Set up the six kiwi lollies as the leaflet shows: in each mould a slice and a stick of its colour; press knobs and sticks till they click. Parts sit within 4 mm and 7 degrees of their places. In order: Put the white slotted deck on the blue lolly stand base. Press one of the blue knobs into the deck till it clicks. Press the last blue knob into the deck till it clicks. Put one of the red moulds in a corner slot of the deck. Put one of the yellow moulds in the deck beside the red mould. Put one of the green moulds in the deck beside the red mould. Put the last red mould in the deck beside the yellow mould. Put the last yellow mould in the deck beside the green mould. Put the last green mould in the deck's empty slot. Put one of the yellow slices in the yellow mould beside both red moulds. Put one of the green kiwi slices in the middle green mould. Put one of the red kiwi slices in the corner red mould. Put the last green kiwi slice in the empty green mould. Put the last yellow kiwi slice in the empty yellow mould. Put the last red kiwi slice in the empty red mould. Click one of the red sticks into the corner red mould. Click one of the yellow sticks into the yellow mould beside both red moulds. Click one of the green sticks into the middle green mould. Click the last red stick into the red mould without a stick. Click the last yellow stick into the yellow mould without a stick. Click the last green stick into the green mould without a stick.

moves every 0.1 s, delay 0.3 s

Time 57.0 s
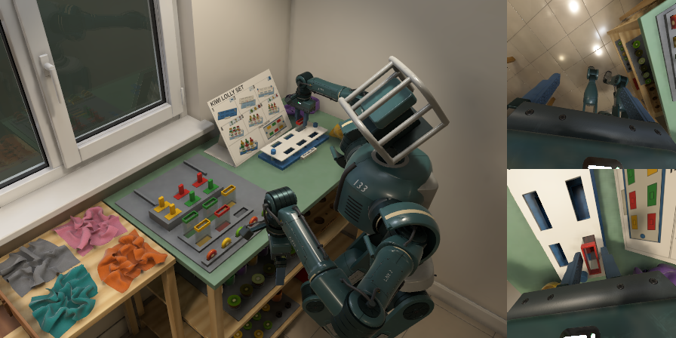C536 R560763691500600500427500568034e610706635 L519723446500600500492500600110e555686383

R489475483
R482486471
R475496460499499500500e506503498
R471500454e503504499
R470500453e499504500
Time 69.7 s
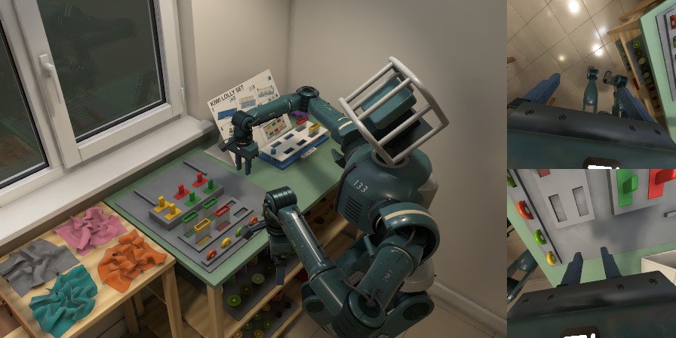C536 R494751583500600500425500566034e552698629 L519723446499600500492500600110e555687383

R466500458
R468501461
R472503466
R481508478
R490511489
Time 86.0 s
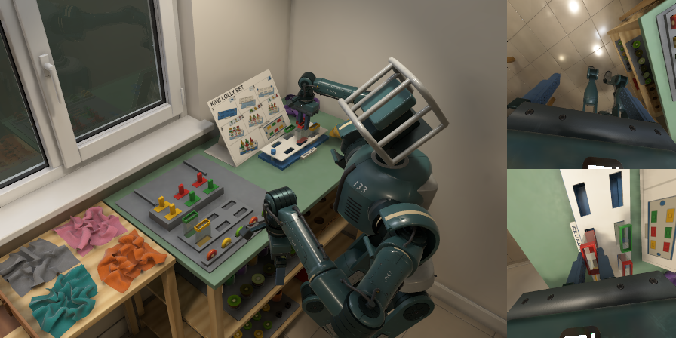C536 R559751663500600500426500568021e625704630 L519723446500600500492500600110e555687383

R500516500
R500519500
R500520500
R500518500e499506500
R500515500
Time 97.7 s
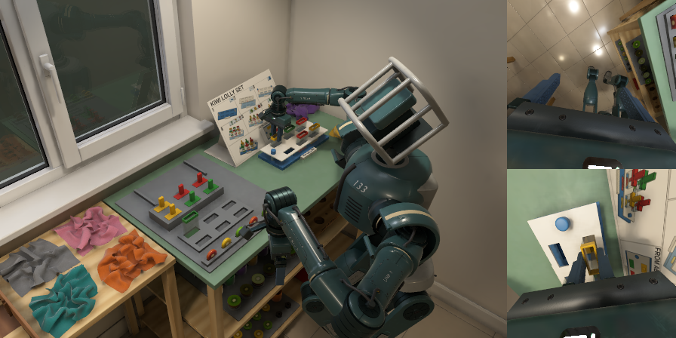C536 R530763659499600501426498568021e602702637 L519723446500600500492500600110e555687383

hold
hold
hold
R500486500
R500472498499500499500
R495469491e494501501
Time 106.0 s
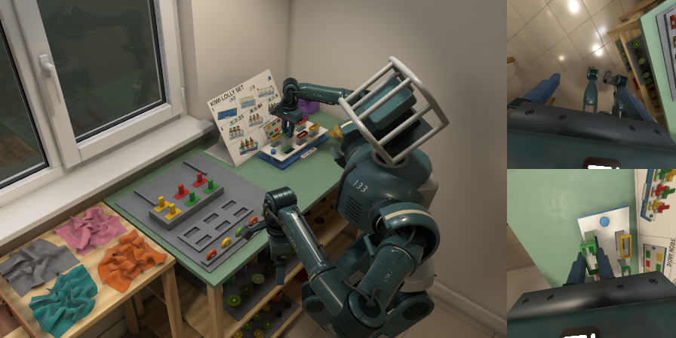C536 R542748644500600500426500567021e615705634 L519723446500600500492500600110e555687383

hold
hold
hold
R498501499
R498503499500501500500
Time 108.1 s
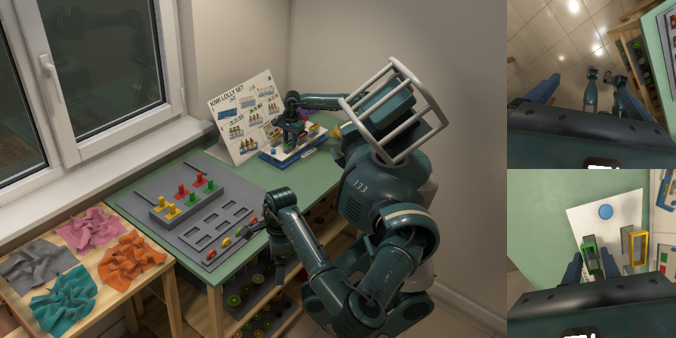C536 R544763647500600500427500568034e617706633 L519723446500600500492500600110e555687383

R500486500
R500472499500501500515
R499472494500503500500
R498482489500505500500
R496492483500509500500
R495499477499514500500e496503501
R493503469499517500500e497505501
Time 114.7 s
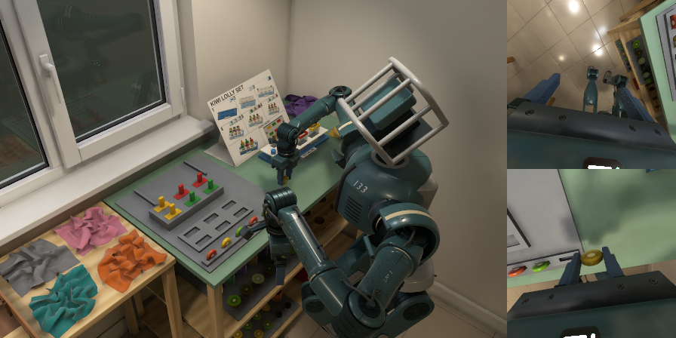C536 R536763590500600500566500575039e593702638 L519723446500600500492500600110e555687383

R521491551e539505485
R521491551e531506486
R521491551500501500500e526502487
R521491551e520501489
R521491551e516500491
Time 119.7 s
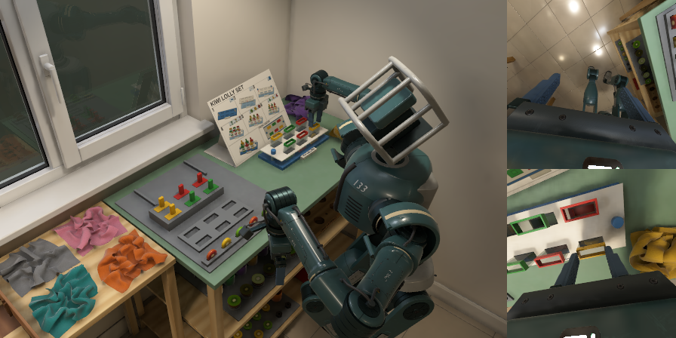C536 R574755679499600501568500574048e629704628 L519723446500600500492500600110e555687383

R507497490504500505500e518511483
R504498494503500504500e511507489
R502500497e505502495
R501500499e501500499
Re499500501
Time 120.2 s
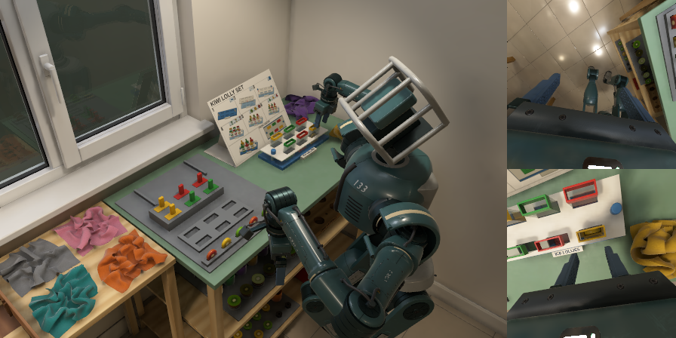C536 R579752673487598513568500573048e642708617 L519723446500600500492500600110e555686383

hold
hold
hold
R492502486499500499500
R484503471
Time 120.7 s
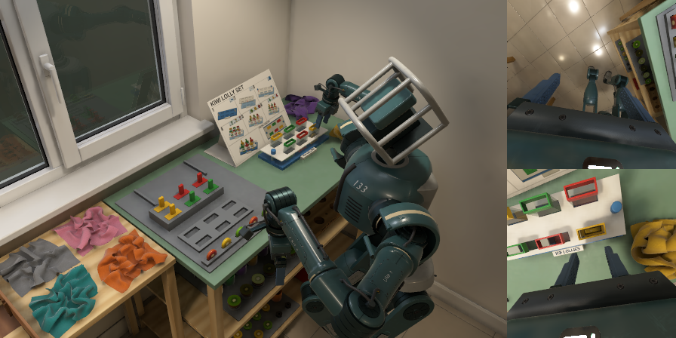C536 R580752672485598514568500573048e644708616 L519723446500600500492500600110e555687383

R478504458499499498500e500503499
R475504452498499498500
R472505450498500498500
R472506450497500498500e491499509
R472505450e485502512
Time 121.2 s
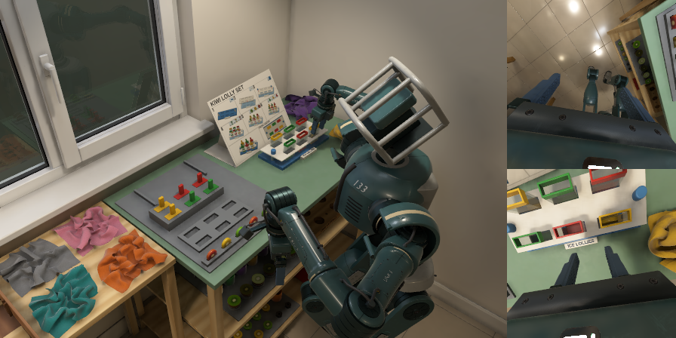C536 R572753658487598512567499574048e644708615 L519723446500600500492500600110e555687383

R472505450498499499500e482500515
R472505449498499498500e477499519
R472505449497500498500e469498522
R472504450497500498500e461497524
R472505450e456494525
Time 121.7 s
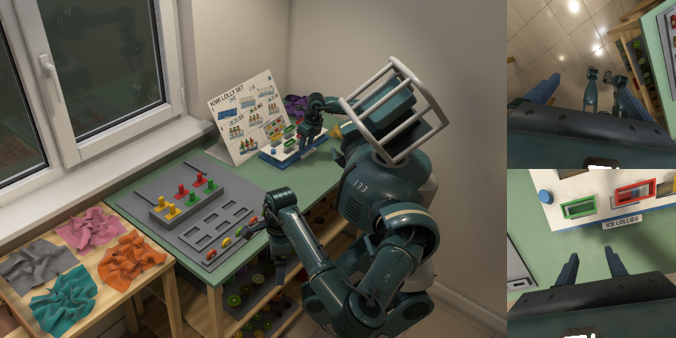C536 R558756632490599510567499574048e638708621 L519723446500600500492500600110e555687383

R472505449498499498500e447493525
R473505449497499498500e440494521
R472504450497500498500e434492517
R472504450e429490511
R472505449498500498500
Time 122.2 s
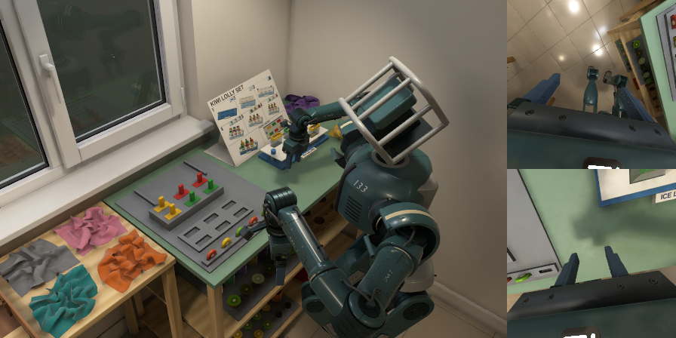C536 R543759605494600506566499575048e616706633 L519723446500600500492500600110e555687383

R472505449
R473505449498500498500
R473504449497500498500
R474504452497499499500e438492474
R476506457498499499500
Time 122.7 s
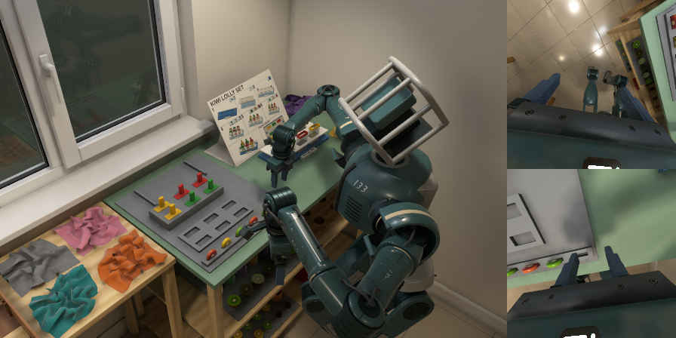C536 R528761578497600503566499575048e577700637 L519723446500600500492500600110e555687383

R483509471
R492512485
R498509495499500500500
hold
hold
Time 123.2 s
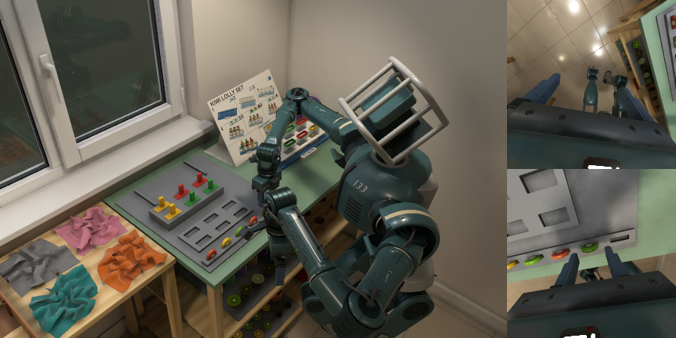C536 R516765557500600501566499576048e546698625 L519723446500600500492500600110e555687383

hold
hold
R499511500
R499521500
R500523501
R500518500
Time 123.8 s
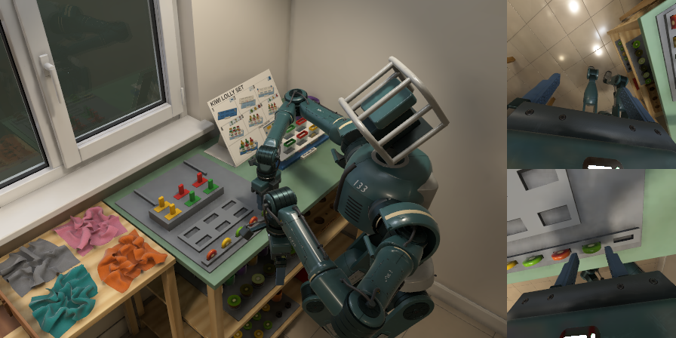C536 R516767556500600500566500576048e545698624 L519723446500600500492500600110e555687383

R500510500
hold
hold
R500500500500500500494
hold
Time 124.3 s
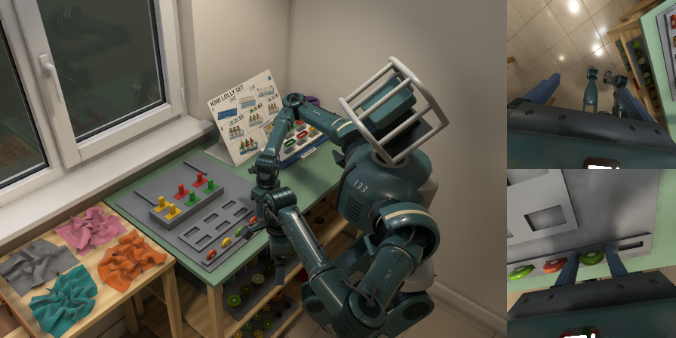C536 R516776556500600500566500576048e544702623 L519723446500600500492500600110e555687383

hold
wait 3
R500499500500500500497
hold
R500500500
R500501500
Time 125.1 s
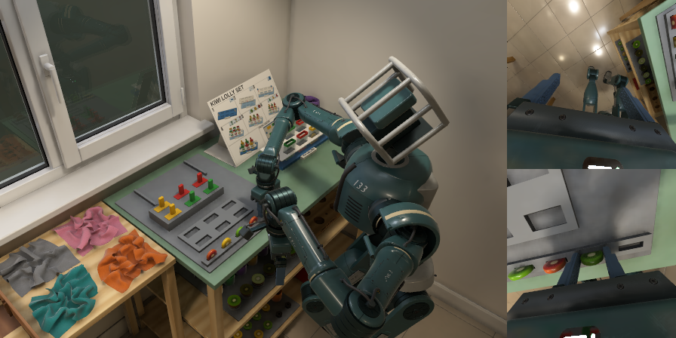C536 R516776556500600500566500576042e544702623 L519723446500600500492500600110e555687383

R500502500
hold
R500501500
hold
hold
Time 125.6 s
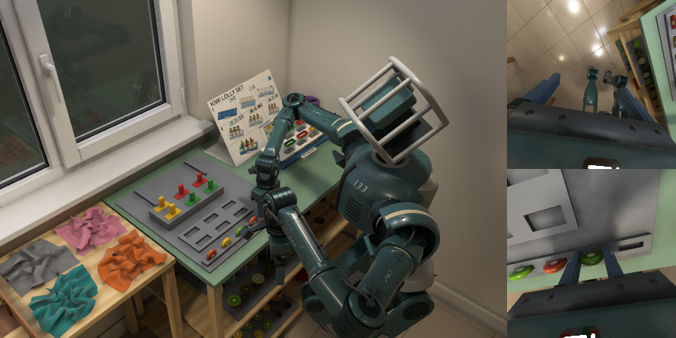C536 R516776556500600500566500576040e544702623 L519723446500600500492500600110e555687383

R500490500
R500480501
R501477506
R503479513
R507484527
R510488540
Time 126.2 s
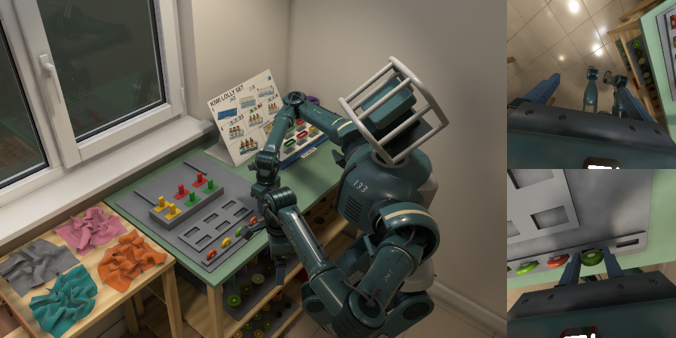C536 R516771557500600500565500576039e544701624 L519723446500600500492500600110e555687383

R512489550500501500500
R513489554
R514489555
R513489554
R513490554
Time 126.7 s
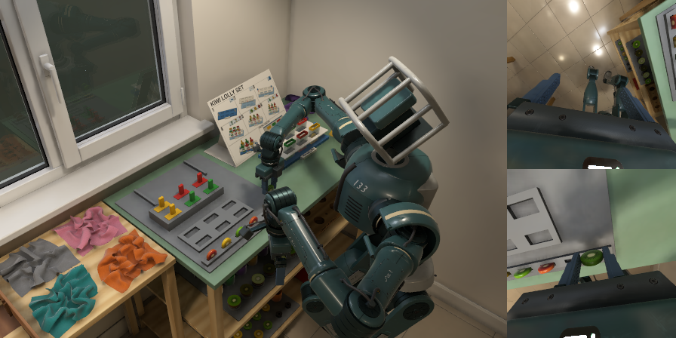C536 R521763576500600500566500575039e563700633 L519723446500600500492500600110e555687383

R513490555e549509500
R514489555
R513489555500501500500
R513490555
R513490555e525506495
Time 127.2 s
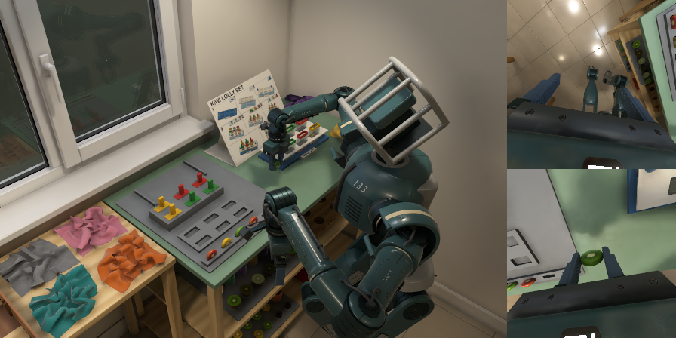C536 R528757605500600499566500575039e593702638 L519723446500600500492500600110e555687383

R513490555501500500500e520507495
R513492555e515505496
R513494555501501500500
R513495555
R513496556
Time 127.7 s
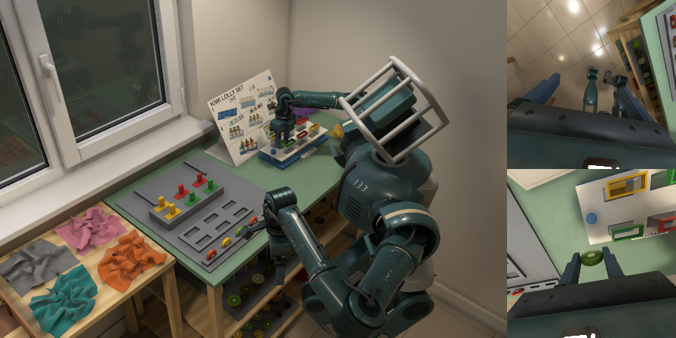C536 R535752634500600499567501574039e608706636 L519722446499600500492500600110e555686383

R513497556e496501501
R512497553
R511499546
R507505532
R503510517
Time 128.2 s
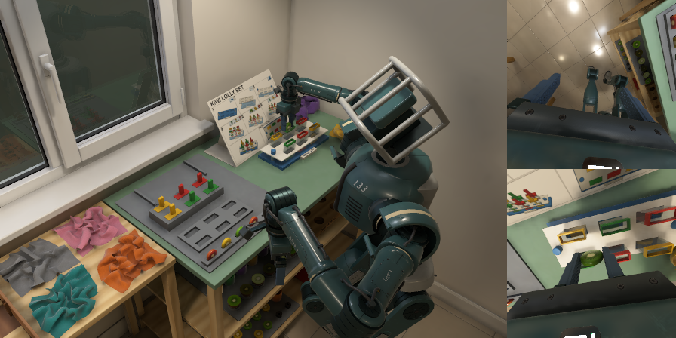C536 R543750664500600499568501574039e611706635 L519723446500600500492500600110e555686383

R500508507
R499503502501501500500
hold
hold
hold
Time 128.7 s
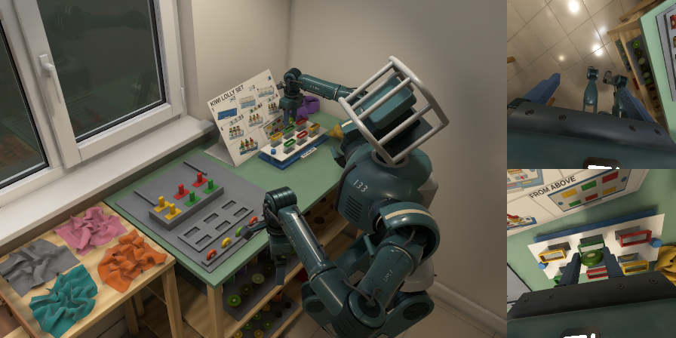C536 R546752676500600499568501574039e608705636 L519723446500600500492500600110e555686383

R499502501
R499505502
R500509501
R501512500
R500512500
R500510500
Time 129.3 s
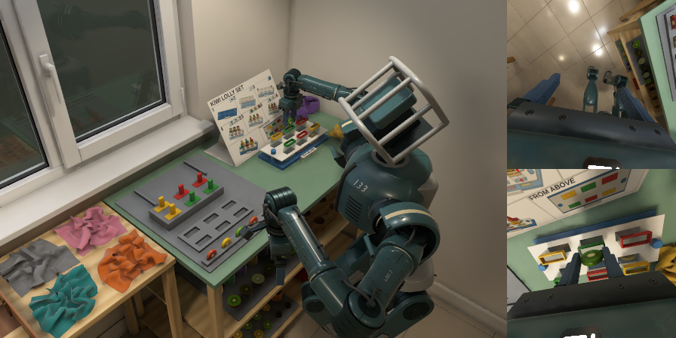C536 R545753676500600500568500573039e608705636 L519723446500600500492500600110e555686383

hold
R500502500
hold
hold
R500500500
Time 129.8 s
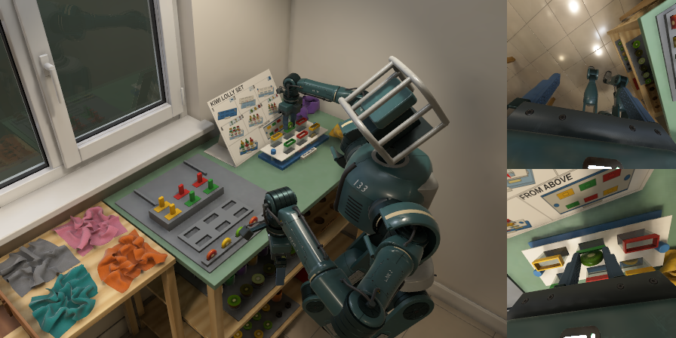C536 R545758676500600500568500573040e608705636 L519723446500600500492500600110e555686383

hold
hold
hold
R500501500500500500504
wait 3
R500500500500500500505
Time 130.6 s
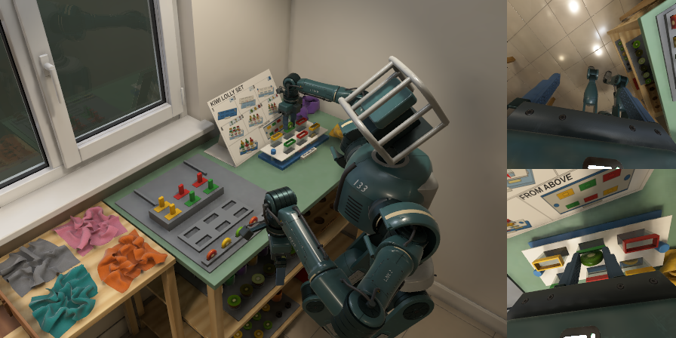C536 R545758676500600500568500573042e608705636 L519723446500600500492500600110e555686383

R501495499
R502489497501499501500
R505489493503499504500
R509493489505500506500
R511495487507501508500
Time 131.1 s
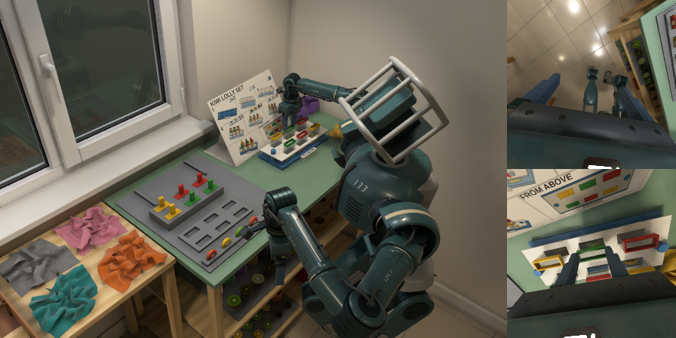C536 R545757676500600500568500573049e608705636 L519723446500600500492500600110e555686383

R511495485507500508500
R509496488506500506500
R506498492504500504500
R502500496e508507495
R500500498500500501500e503504498
